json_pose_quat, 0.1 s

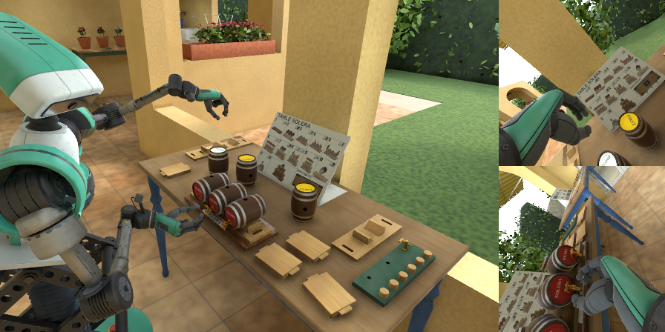R 434 37 65, 93 36 2, 35 -88 -33, 28, tips 15 25 124, 24 68 125, 6 68 126, -10 40 66, -21 39 60. L 612 326 318, 41 13 -90, -91 -5 -42, 16, tips 16 -31 125, 23 -62 125, 6 -62 125, -10 -40 66, -21 -39 60. Base. Camera 270 -895 712, 32 84 -44, 94 -35 2
{"right": {"position": [0.434, 0.037, 0.065], "rotation": [0.248, -0.701, -0.012, -0.669], "gripper": 0.028, "thumb": [0.015, 0.025, 0.124], "index": [0.024, 0.068, 0.125], "middle": [0.006, 0.068, 0.126], "ring": [-0.010, 0.040, 0.066], "little": [-0.021, 0.039, 0.060]}, "left": {"position": [0.612, 0.326, 0.318], "rotation": [0.191, -0.717, 0.661, -0.112], "gripper": 0.016, "thumb": [0.016, -0.031, 0.125], "index": [0.023, -0.062, 0.125], "middle": [0.006, -0.062, 0.125], "ring": [-0.010, -0.040, 0.066], "little": [-0.021, -0.039, 0.060]}, "base": [0.000, 0.000, 0.000]}

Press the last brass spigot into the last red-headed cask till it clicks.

{"right": {"position": [0.434, 0.036, 0.065]}, "left": {"rotation": [0.193, -0.718, 0.660, -0.110], "thumb": [0.015, -0.031, 0.125]}}
